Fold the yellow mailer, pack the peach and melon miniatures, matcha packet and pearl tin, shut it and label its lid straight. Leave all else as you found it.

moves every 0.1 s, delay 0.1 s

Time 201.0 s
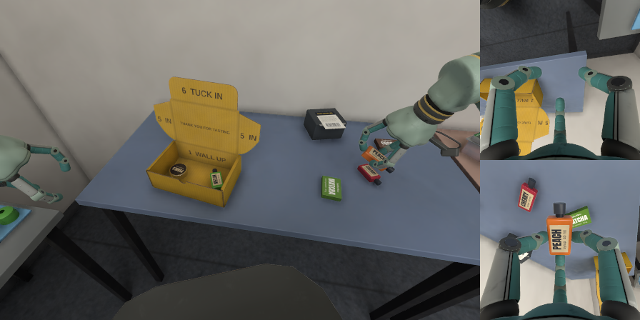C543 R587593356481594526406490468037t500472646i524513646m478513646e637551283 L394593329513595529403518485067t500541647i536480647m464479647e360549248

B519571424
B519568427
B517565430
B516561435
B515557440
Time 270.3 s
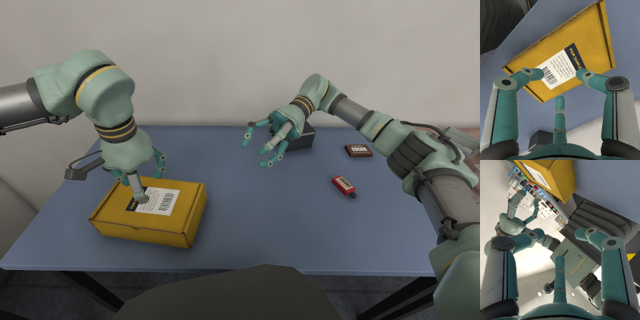C543 R511585347432532434573517434058t500463647i532518647m468519647e589571326 L441591328495599509401493514059t500537646i532481646m468482647e385540286

L447482488505500496500
L446482488505500496500
L447482488505500497500
L450483488504499497500
L466487491503499498500
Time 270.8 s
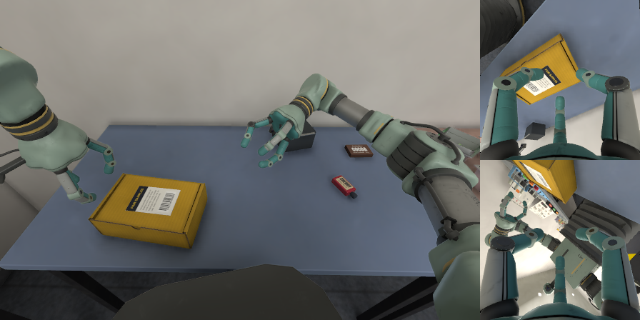C543 R511585347432532434573517434059t500462647i532518647m467519647e589571326 L418583323500599516401498513059t500537646i532481646m468481647e369540265

L484493495
L497498499
hold
hold
hold
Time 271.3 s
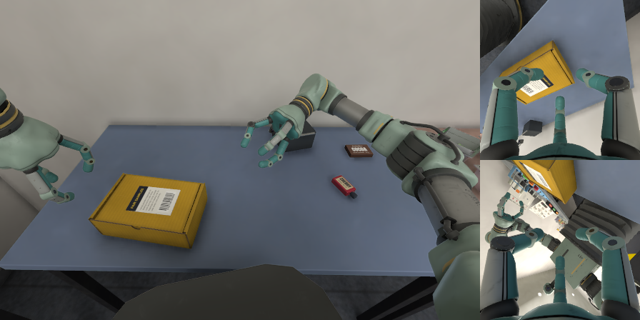C543 R511585347432532434573517434059t500462647i532518647m467519647e589571326 L414582322501598517401499513059t500537646i532481646m468481647e367540261

hold
hold
hold
hold
hold
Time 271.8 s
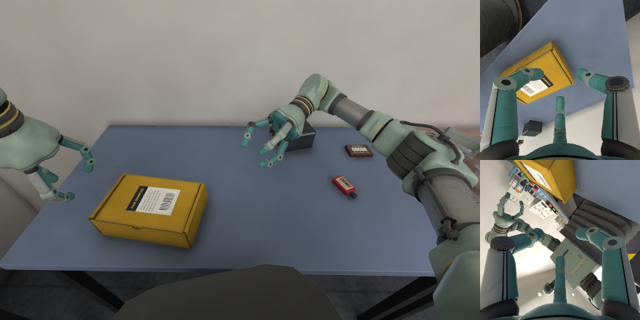C543 R511585347432532434573517434059t500462647i532518647m467519647e589571327 L414582322501598517401499513059t500537646i532481646m468481647e367540261

hold
hold
hold
hold
hold
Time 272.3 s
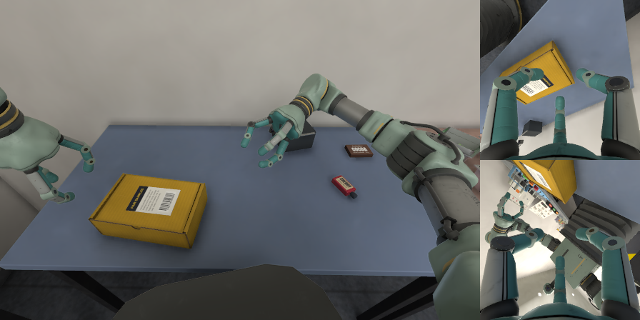C543 R511585347432532434573517434059t500462647i532518647m467519647e589571327 L414582322501598517401499513059t500537646i532481646m468481647e367540261

done
